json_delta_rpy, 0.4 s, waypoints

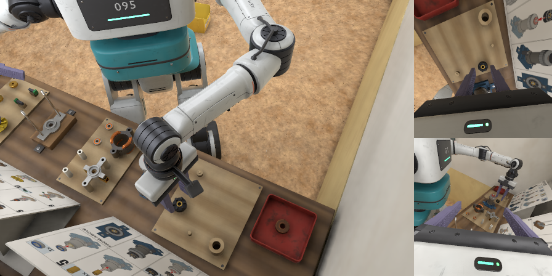R 304 -285 223, 20 91 -36, 98 -17 11, 128. L 538 52 56, -1 0 -100, 69 -73 0, 45. Camera 842 119 788, -53 3 -85, 14 99 -6

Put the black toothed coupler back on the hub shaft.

{"right": {"position": {"x": -0.1, "y": 0.1, "z": 0.1}}, "left": {"position": {"x": 0.3, "y": 1.4, "z": -35.5}, "rotation": {"roll": 0.0, "pitch": 0.0, "yaw": 0.5}}}
